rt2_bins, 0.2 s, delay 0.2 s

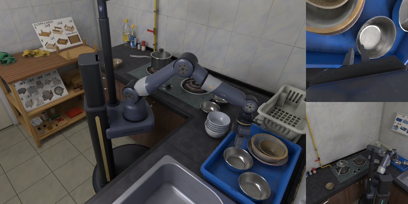R 490 -432 68, -10 -19 -98, -47 -85 22, 22. Base. Camera -116 -963 818, 23 77 -59, 96 -27 2

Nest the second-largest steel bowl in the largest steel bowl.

0 148 159 140 138 123 128 204 128 128 128
